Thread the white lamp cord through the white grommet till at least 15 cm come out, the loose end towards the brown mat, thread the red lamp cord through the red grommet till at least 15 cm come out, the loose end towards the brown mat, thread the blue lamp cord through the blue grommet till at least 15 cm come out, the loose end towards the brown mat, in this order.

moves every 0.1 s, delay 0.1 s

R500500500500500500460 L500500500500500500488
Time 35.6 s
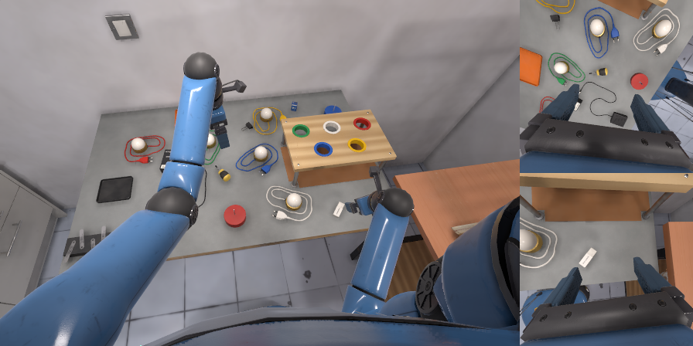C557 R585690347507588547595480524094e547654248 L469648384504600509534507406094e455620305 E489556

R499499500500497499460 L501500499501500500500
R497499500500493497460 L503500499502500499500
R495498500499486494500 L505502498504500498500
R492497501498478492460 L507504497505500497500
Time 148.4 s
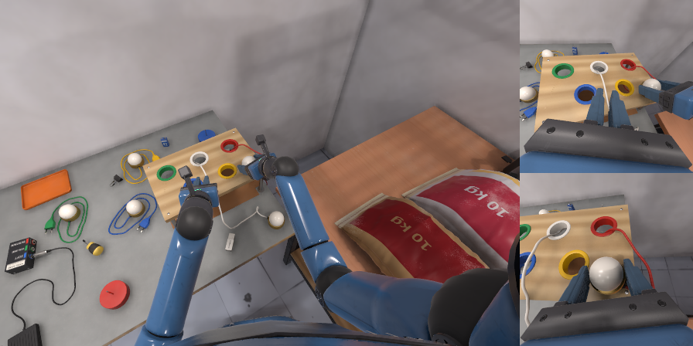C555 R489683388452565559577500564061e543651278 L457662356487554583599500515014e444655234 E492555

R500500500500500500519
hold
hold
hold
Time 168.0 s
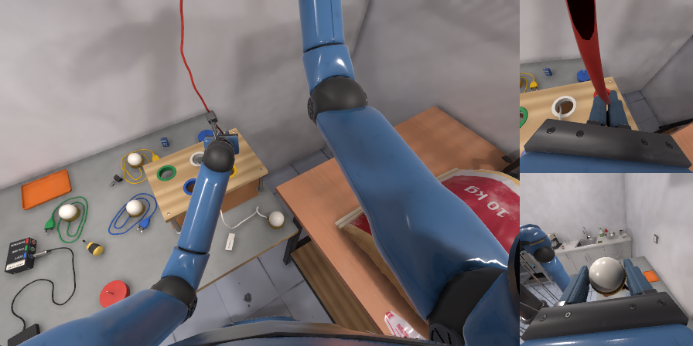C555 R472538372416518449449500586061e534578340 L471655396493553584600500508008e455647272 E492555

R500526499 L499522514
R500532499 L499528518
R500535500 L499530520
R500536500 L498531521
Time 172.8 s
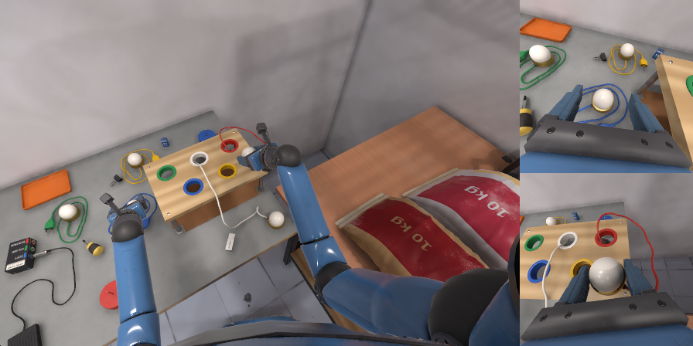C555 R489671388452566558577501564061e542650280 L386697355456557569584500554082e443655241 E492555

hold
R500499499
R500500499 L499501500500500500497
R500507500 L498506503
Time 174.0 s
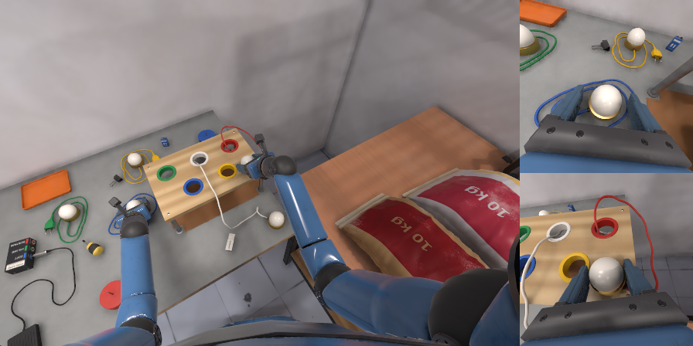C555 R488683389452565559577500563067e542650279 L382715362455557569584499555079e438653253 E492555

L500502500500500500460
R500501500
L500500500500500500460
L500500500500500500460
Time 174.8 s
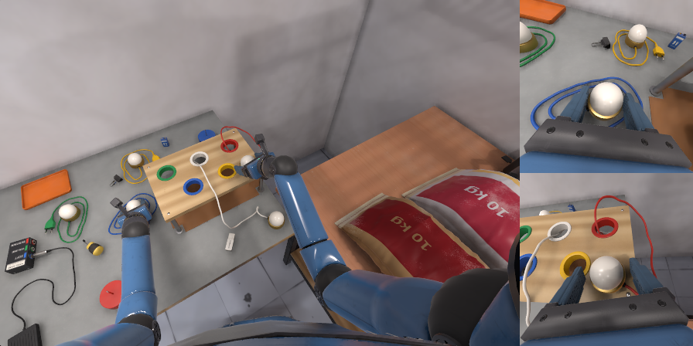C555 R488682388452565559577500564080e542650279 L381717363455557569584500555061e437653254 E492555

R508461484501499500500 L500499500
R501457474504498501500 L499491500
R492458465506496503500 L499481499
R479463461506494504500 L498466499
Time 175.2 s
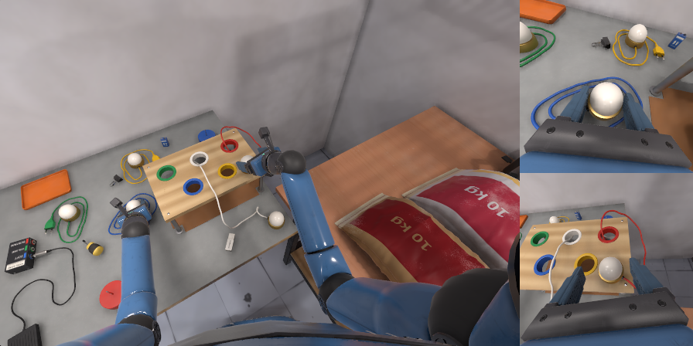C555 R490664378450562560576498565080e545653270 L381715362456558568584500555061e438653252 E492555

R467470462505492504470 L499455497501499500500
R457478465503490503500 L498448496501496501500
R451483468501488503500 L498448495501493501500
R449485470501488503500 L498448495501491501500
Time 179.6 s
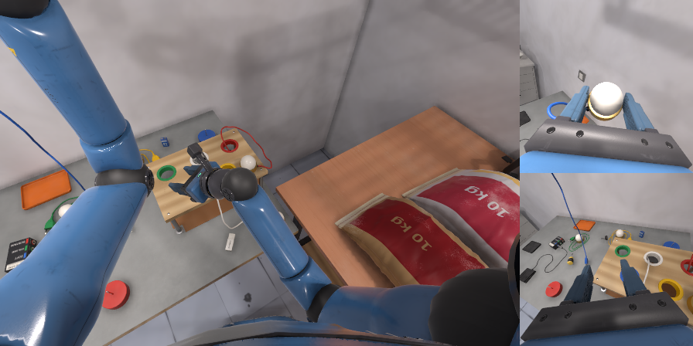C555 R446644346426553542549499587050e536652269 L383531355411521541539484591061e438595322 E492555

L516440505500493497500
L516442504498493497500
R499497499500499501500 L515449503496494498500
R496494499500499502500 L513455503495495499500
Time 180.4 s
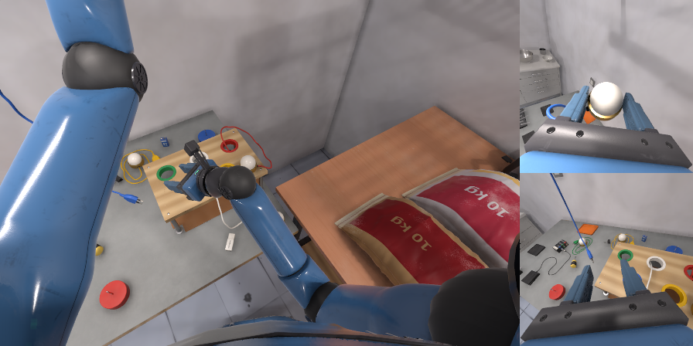C555 R442640345423549541547500588050e534651271 L394491359407531521520492598061e448548326 E492555

R487483498502498505500 L506478501494497500500
R489486498502498504500 L505484500496499500500
R492489498502498503500 L503491500
R495493498501499502500 L501496499
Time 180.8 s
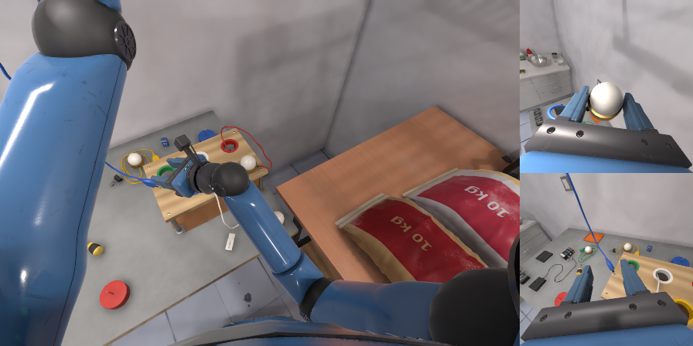C555 R436633345419542540544500590050e531650272 L397483360407534515516500599061e450538324 E492555

R497497499
R499498500
L500499499500499501500
hold
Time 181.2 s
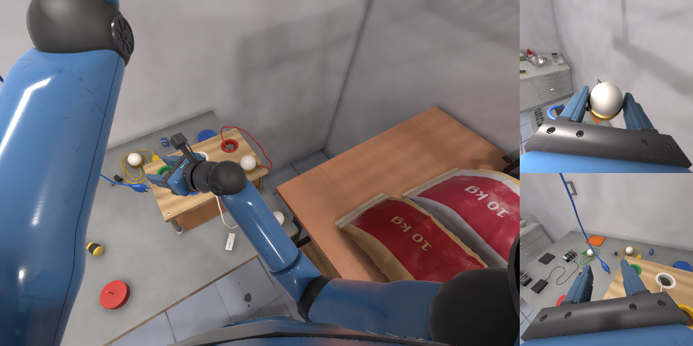C555 R435632344418541540544500590050e531650273 L396483360407534516516500599061e450538324 E492555

hold
hold
hold
L501498498
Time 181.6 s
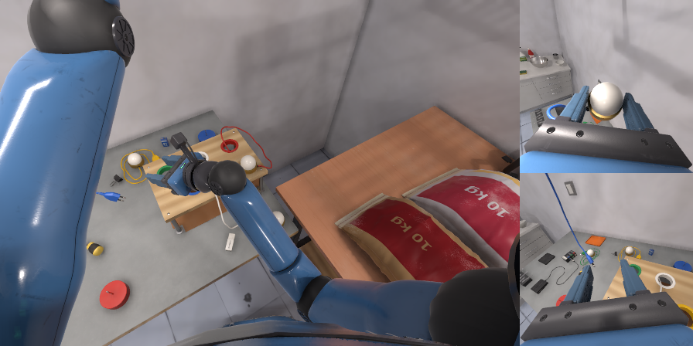C555 R435632344418541540544500590050e531650273 L396483360407533515516500599061e450538324 E492555

hold
hold
L501498499
hold
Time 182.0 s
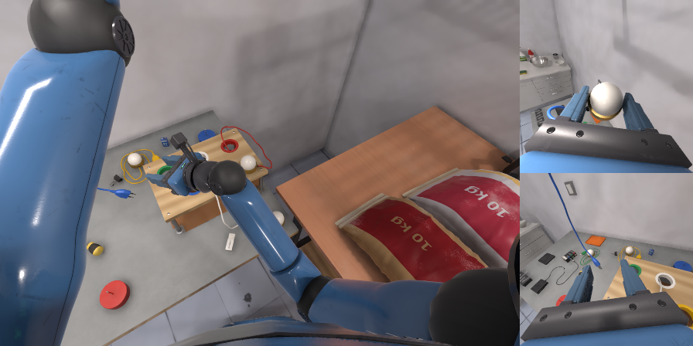C555 R435632344418541540544500590050e531650273 L397482359407534515516500599061e450538324 E492555

hold
hold
hold
hold
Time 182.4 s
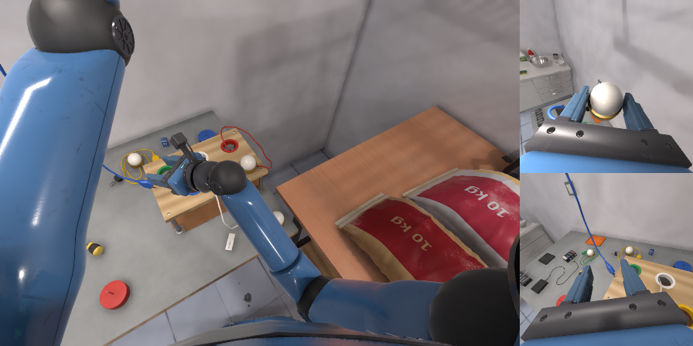C555 R435632344418541540544500590050e531650273 L397482359407533515516500599061e450538324 E492555

hold
hold
hold
hold
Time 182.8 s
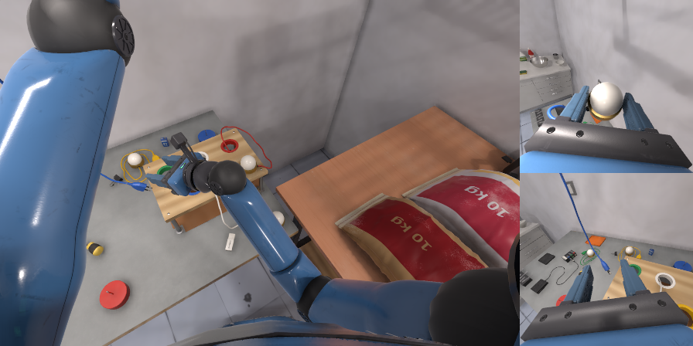C555 R435632344418541540544500590050e531650273 L397482359407534515516500599061e450538324 E492555

hold
hold
hold
hold
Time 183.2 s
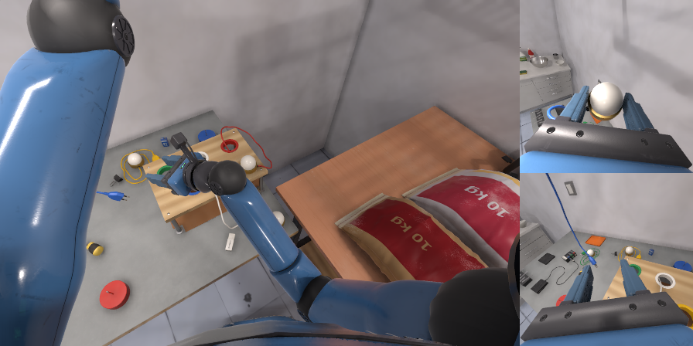C555 R435632344418541540544500590050e531650273 L397482359407534515516500599061e450538324 E492555

hold
hold
hold
hold
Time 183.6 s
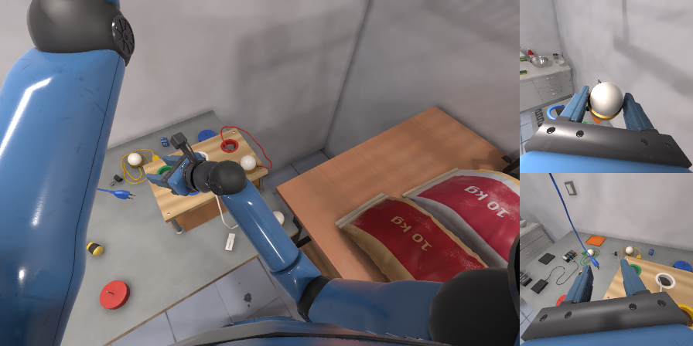C555 R435632344418541540544500590050e531650273 L397482359407534515516500599061e450538324 E492555

hold
hold
hold
hold
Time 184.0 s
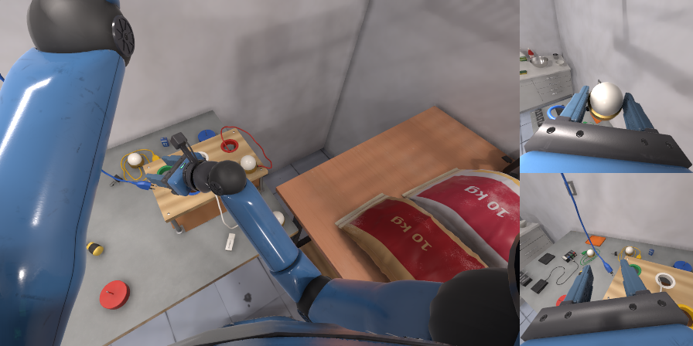C555 R435632344418541540544500590050e531650273 L397482359407534515516500599061e450538324 E492555

hold
hold
hold
hold
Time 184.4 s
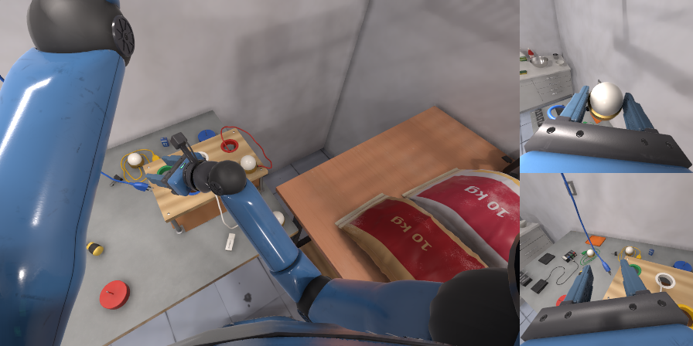C555 R435632344418541540544500590050e531650273 L397482359407534515516500599061e450538324 E492555

hold
hold
hold
hold
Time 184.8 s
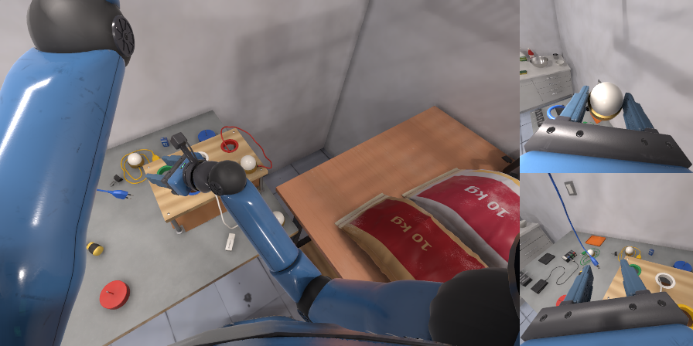C555 R435632344418541540544500590050e531650273 L397482359407534515516500599061e450538324 E492555

hold
hold
hold
hold
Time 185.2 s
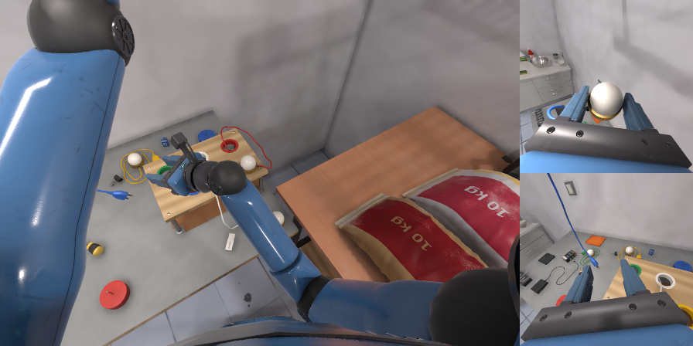C555 R435632344418541540544500590050e531650273 L397482359407534515516500599061e450538324 E492555

hold
hold
hold
hold
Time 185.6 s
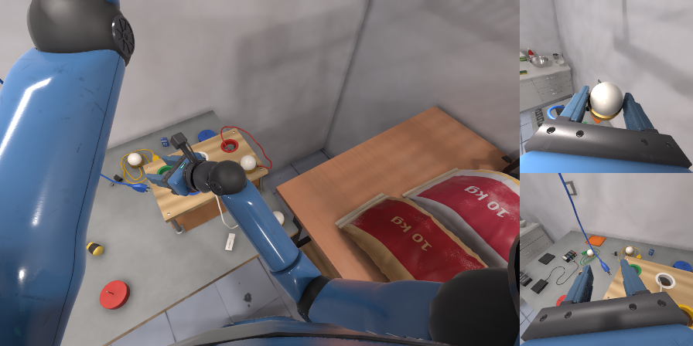C555 R435632344418541540544500590050e531650273 L397482359407534515516500599061e450538324 E492555

hold
hold
hold
hold
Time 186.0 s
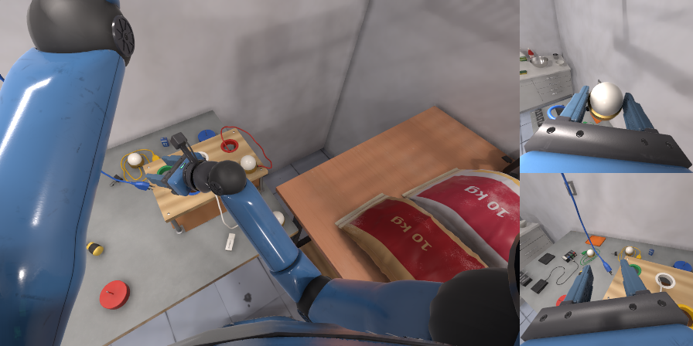C555 R435632344418541540544500590050e531650273 L397482359407534515516500599061e450538324 E492555

hold
hold
hold
hold
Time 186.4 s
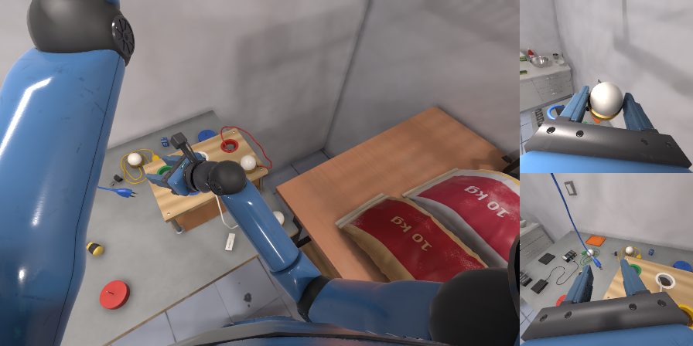C555 R435632344418541540544500590050e531650273 L397482359407534515516500599061e450538324 E492555

hold
hold
hold
hold
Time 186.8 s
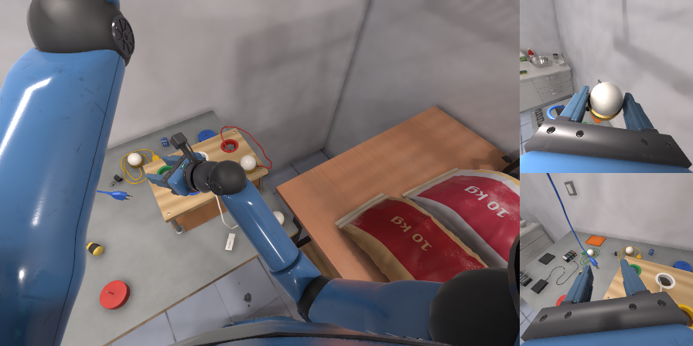C555 R435632344418541540544500590050e531650273 L397482359407534515516500599061e450538324 E492555

hold
hold
hold
hold
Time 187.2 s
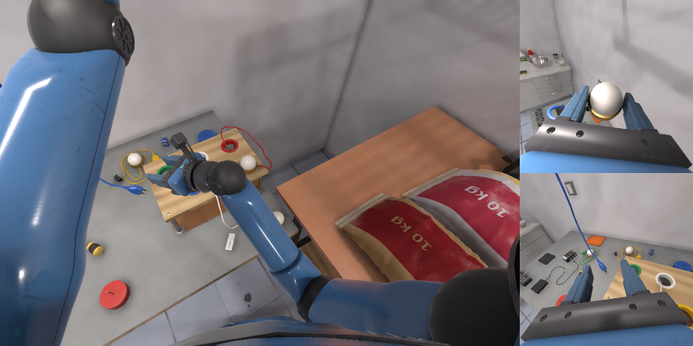C555 R435632344418541540544500590050e531650273 L397482359407534515516500599061e450538324 E492555

hold
hold
hold
hold
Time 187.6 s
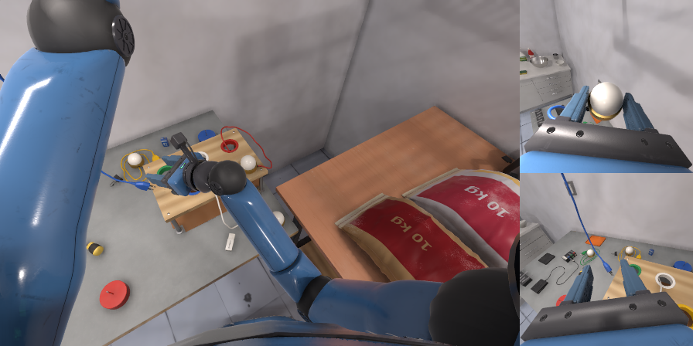C555 R435632344418541540544500590050e531650273 L397482359407534515516500599061e450538324 E492555

hold
hold
hold
hold
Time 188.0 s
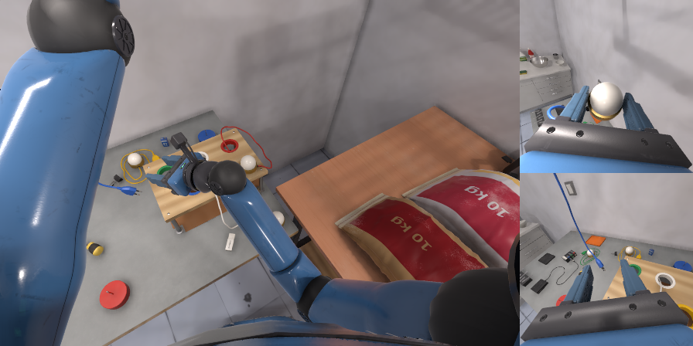C555 R435632344418541540544500590050e531650273 L397482359407534515516500599061e450538324 E492555

hold
hold
hold
hold
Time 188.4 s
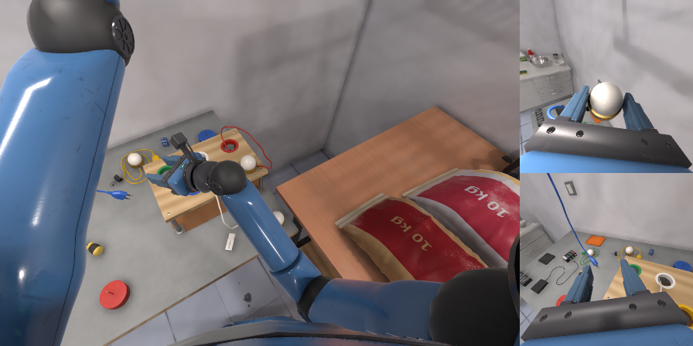C555 R435632344418541540544500590050e531650273 L397482359407534515516500599061e450538324 E492555

hold
hold
hold
hold
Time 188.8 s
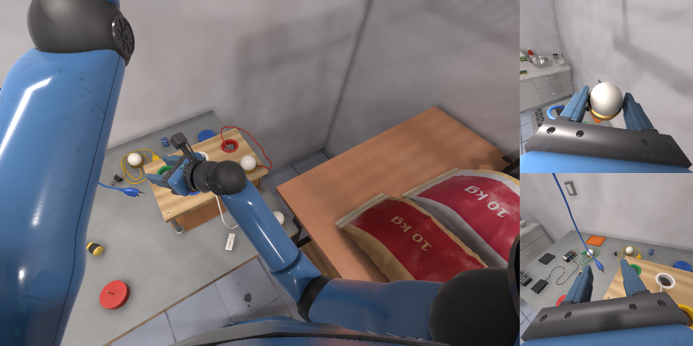C555 R435632344418541540544500590050e531650273 L397482359407534515516500599061e450538324 E492555

hold
hold
hold
hold
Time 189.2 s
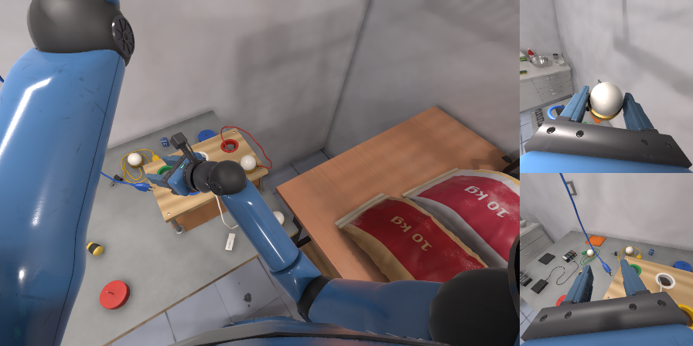C555 R435632344418541540544500590050e531650273 L397482359407534515516500599061e450538324 E492555

hold
hold
hold
hold
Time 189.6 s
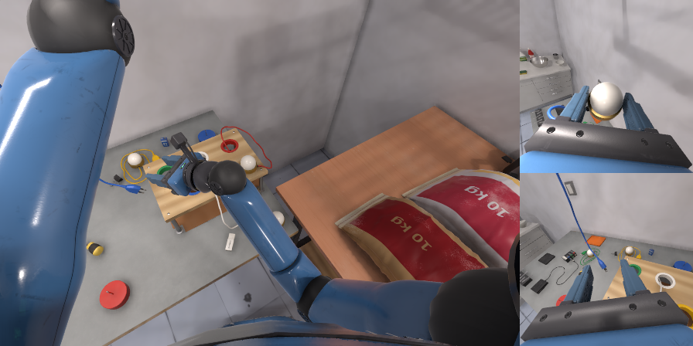C555 R435632344418541540544500590050e531650273 L397482359407534515516500599061e450538324 E492555

hold
hold
hold
hold
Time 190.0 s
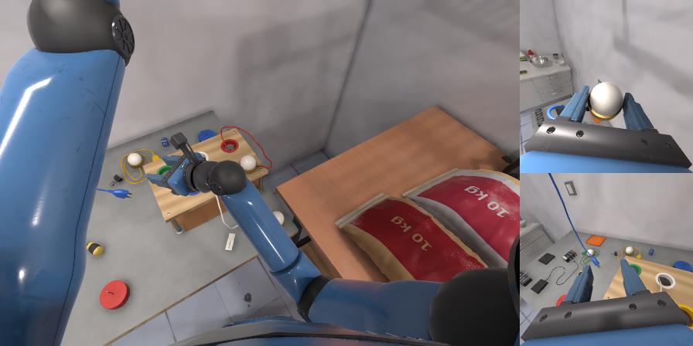C555 R435632344418541540544500590050e531650273 L397482359407534515516500599061e450538324 E492555

hold
hold
hold
hold
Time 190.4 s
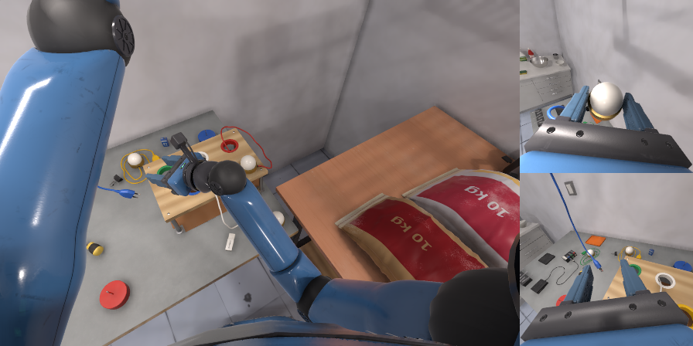C555 R435632344418541540544500590050e531650273 L397482359407534515516500599061e450538324 E492555

hold
hold
hold
hold
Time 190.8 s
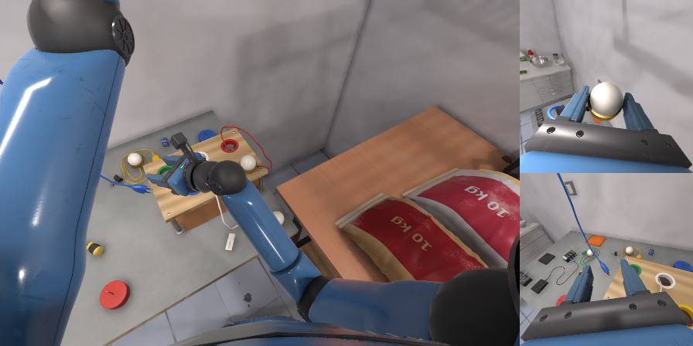C555 R435632344418541540544500590050e531650273 L397482359407534515516500599061e450538324 E492555

hold
hold
hold
hold
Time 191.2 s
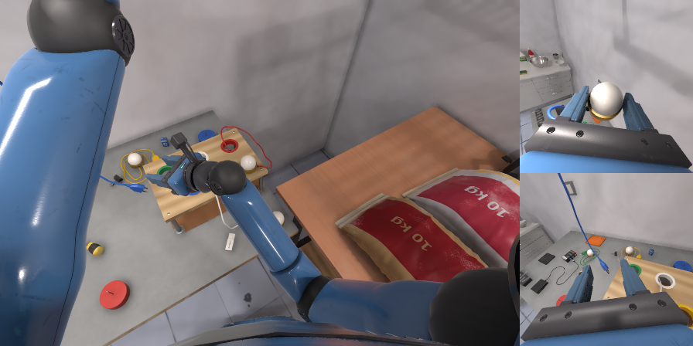C555 R435632344418541540544500590050e531650273 L397482359407534515516500599061e450538324 E492555

hold
hold
hold
hold
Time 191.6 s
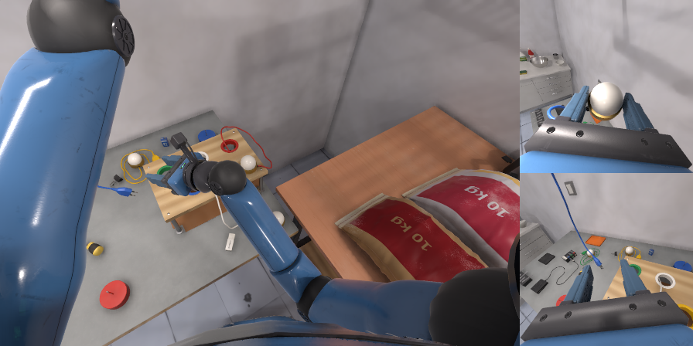C555 R435632344418541540544500590050e531650273 L397482359407534515516500599061e450538324 E492555

hold
hold
hold
hold
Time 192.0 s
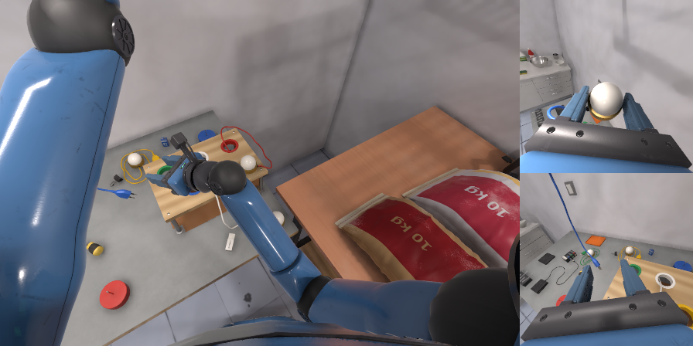C555 R435632344418541540544500590050e531650273 L397482359407534515516500599061e450538324 E492555

hold
hold
hold
hold
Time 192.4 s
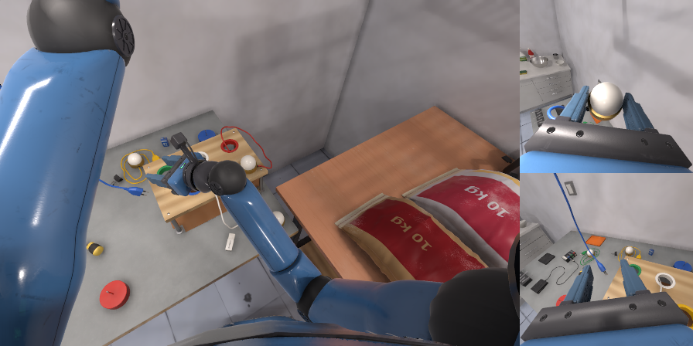C555 R435632344418541540544500590050e531650273 L397482359407534515516500599061e450538324 E492555

hold
hold
hold
hold
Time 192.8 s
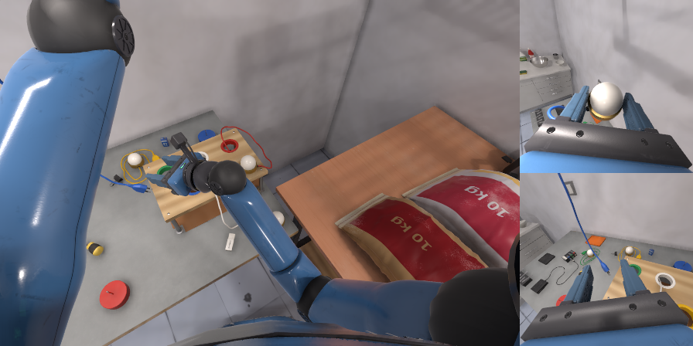C555 R435632344418541540544500590050e531650273 L397482359407534515516500599061e450538324 E492555

hold
hold
hold
hold
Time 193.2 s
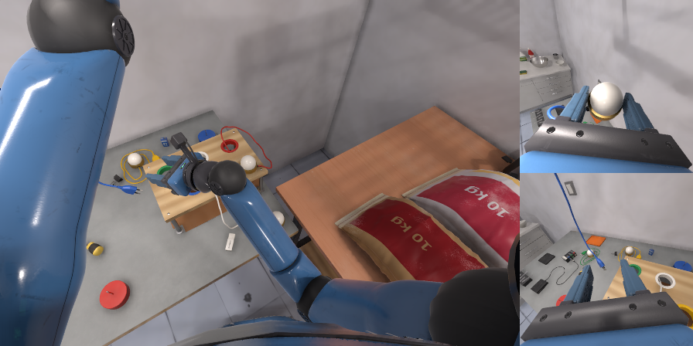C555 R435632344418541540544500590050e531650273 L397482359407534515516500599061e450538324 E492555

hold
hold
hold
hold
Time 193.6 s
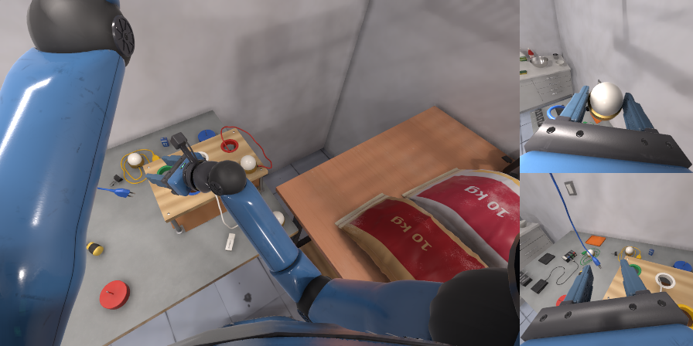C555 R435632344418541540544500590050e531650273 L397482359407534515516500599061e450538324 E492555

hold
hold
hold
hold
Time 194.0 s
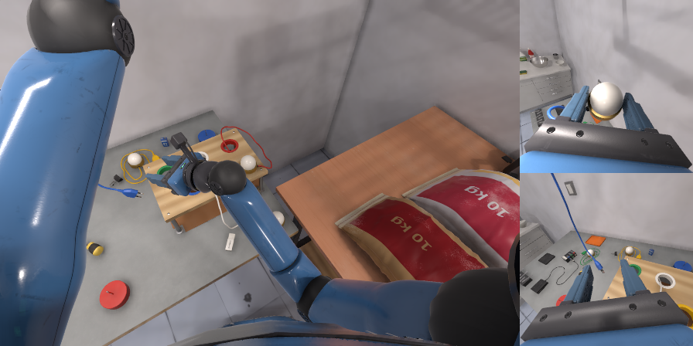C555 R435632344418541540544500590050e531650273 L397482359407534515516500599061e450538324 E492555

hold
hold
hold
hold
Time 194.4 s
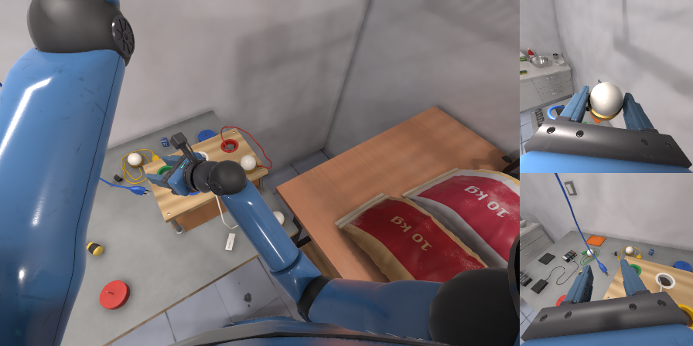C555 R435632344418541540544500590050e531650273 L397482359407534515516500599061e450538324 E492555

hold
hold
hold
hold
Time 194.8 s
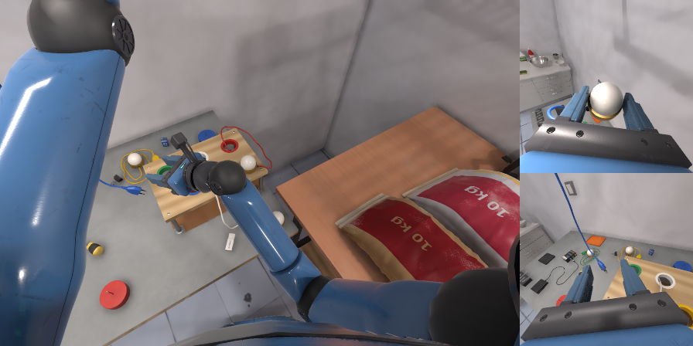C555 R435632344418541540544500590050e531650273 L397482359407534515516500599061e450538324 E492555

hold
hold
hold
R494503500500498498494
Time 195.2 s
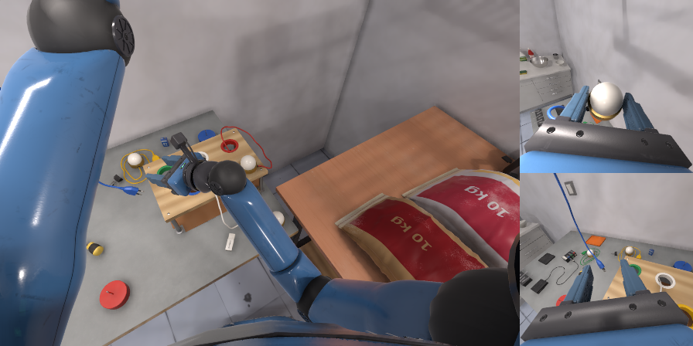C555 R435632344418541540544500590050e531650273 L397482359407534515516500599061e450538324 E492555

R485507501500496494500
R473512503499493488500
R463517504498491483500
R457521505496489478500
